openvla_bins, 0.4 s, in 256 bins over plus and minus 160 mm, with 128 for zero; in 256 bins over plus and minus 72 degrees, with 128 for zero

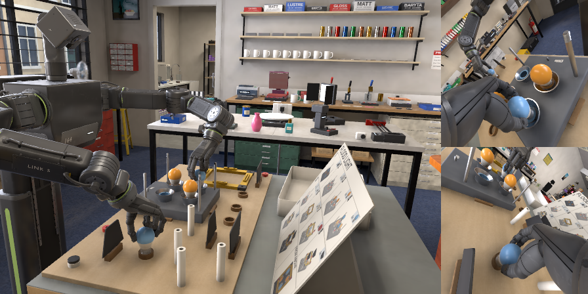R -179 207 788, -3 97 26, 81 -13 58, 38, tips 13 14 105, 21 64 105, 5 65 105, -8 36 47, -18 35 43. L -70 91 1078, -3 97 25, 58 -19 79, 38, tips 13 -14 105, 20 -64 105, 6 -64 105, -8 -35 47, -18 -35 43. Base. Camera 476, 3 -97 -26

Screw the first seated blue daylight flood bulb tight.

128 128 128 128 128 128 73 128 128 128 128 128 128 128 128 128 128 128 128 128 128 128 128 128 128 129 108 123 128 128 140 130 128 121 129 128 120 130 128 128 128 128 128 128 128 128 128
